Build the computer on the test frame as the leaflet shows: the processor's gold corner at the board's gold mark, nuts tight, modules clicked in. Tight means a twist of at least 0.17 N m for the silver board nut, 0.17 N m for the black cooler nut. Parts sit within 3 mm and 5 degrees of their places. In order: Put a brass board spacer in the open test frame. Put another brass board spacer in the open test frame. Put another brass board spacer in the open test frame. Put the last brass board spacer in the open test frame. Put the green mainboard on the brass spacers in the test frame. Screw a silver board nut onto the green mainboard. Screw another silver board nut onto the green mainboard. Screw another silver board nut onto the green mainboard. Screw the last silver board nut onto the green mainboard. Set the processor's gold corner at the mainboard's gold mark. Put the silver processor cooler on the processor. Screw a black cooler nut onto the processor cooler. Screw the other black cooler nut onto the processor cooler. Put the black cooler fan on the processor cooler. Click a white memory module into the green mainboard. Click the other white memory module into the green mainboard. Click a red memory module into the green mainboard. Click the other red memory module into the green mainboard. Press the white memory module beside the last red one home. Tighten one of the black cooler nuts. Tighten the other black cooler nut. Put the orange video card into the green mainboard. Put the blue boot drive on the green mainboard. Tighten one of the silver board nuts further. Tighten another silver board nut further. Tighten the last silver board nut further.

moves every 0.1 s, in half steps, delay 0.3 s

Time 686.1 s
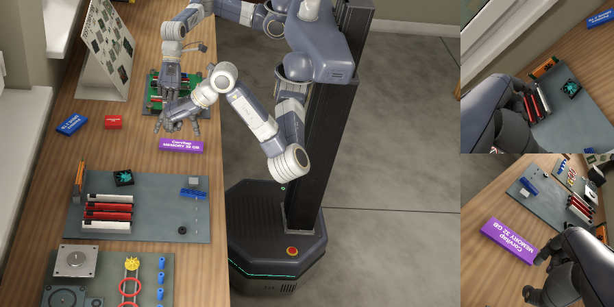C542 R489797635500600500502500400019t515523624i516571626m506544574r490540566l479539559e503751734 L494764562499600499600501504072t515513623i515394623m506457574r490460566l479461559e574764538

R543498406
R544496408
R546498407e511492408
R546500407
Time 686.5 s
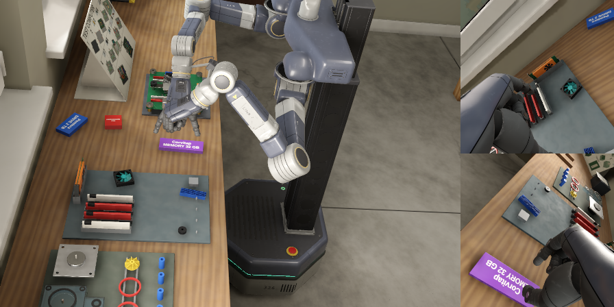C542 R499797613500600501502501400019t515523624i516571626m506544574r490540566l479539559e501748714 L494765562499600499600501504072t515513623i515394623m506457574r490460566l479461559e574764538

R543498406
R543498406
R544498408e541500407
R544500411e549498404
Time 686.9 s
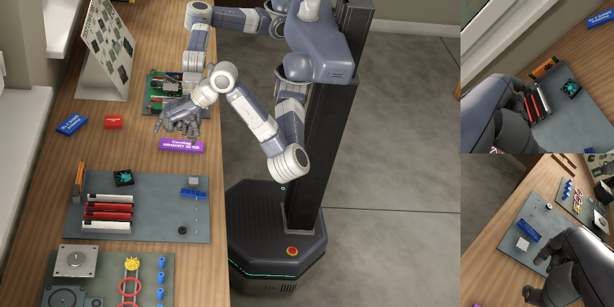C542 R509797591500600501502501400019t515523624i516571626m506544574r490540566l479539559e505747692 L494764562499600499600501504072t515513623i515394623m506457574r490460566l479461559e574764538

R537510422e549508419
R529520442
R514516471
hold
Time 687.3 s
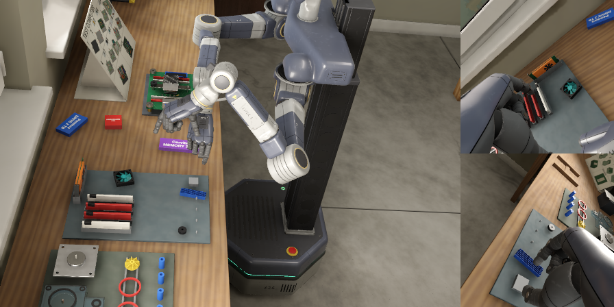C542 R518797570501600501502501400019t515523624i516571626m506544574r490540566l479539559e515748672 L494764562500600499600501504072t515513623i515394623m506457574r490460566l479461559e574763538

hold
hold
hold
hold
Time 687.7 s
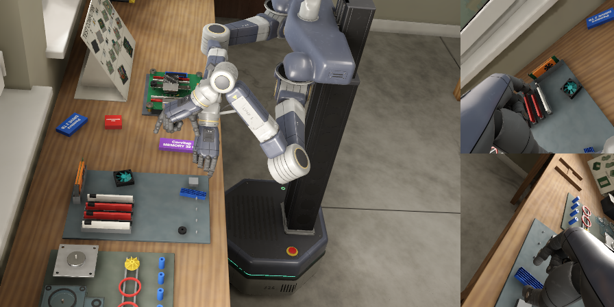C542 R520800564500600500502500400019t515523624i516571626m506544574r490540566l479539559e518750669 L494764562500600499600500504072t515513623i515394623m506457574r490460566l479461559e574763538

hold
hold
B499504498
B498513494
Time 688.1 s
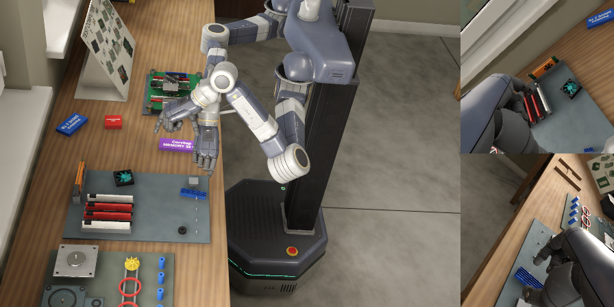C542 R520800565500600500502500400019t515523624i516571626m506544574r490540566l479539559e518750669 L494764562499600499600501504072t515513623i515394623m506457574r490460566l479461559e574763538

B497523488
B496533483
B494541479
B493547476
